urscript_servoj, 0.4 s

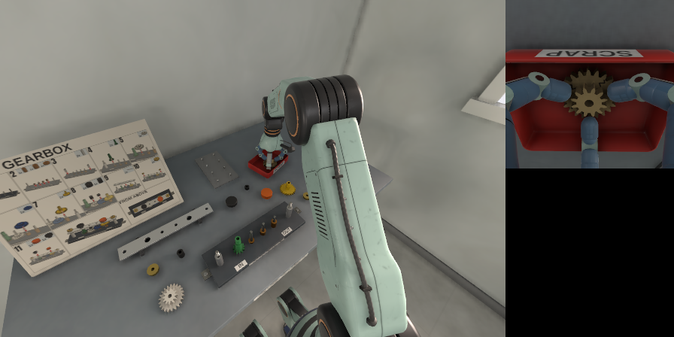R joints 28 32 80 6 58 -103, 492 -266 15, 0 -1 -100, 29 96 -1, 39, tips 0 -28 132, 24 13 132, -24 14 132. Torso joints 165. Base. Camera 46 161 569, 58 -43 -69, -60 -80 0
servoj([0.4859, 0.5550, 1.3939, 0.0964, 1.0165, -1.8003])
rq_move(185)
set_thumb([0.000, -0.028, 0.132])
set_index([0.024, 0.013, 0.132])
set_middle([-0.024, 0.014, 0.132])
set_torso([0.165])
set_base([0.000, 0.000, 0.0000])

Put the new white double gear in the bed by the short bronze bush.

servoj([0.4747, 0.4762, 1.4149, 0.0907, 1.0717, -1.7645])
rq_move(180)
set_thumb([0.000, -0.029, 0.132])
set_index([0.025, 0.014, 0.132])
set_middle([-0.024, 0.014, 0.133])
